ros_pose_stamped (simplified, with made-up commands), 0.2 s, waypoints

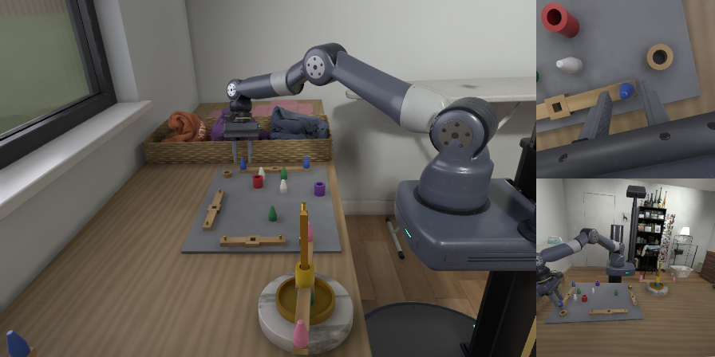R 595 -328 53, 0 34 -94, 100 1 0, 36. Camera 422 775 524, 8 -89 -44, -100 -6 -5
pose: {position: {x: 0.5954, y: -0.3278, z: 0.0527}, orientation: {x: -0.692, y: -0.701, z: -0.122, w: 0.122}}
gripper: {position: 0.0363}

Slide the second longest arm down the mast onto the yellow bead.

pose: {position: {x: 0.5809, y: -0.3275, z: 0.0827}, orientation: {x: -0.673, y: -0.718, z: -0.123, w: 0.129}}
gripper: {position: 0.0463}
